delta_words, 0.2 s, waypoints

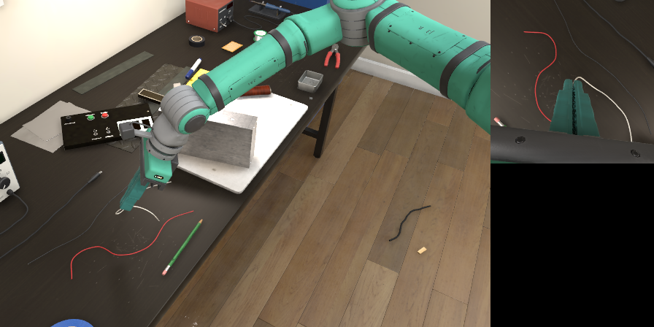R -213 743 674, -48 87 -9, -19 -1 98, 2. Camera 1585, 4 67 74, 100 -6 0

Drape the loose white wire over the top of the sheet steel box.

R right 5 up 35 away 7 tipaway 0 open 4
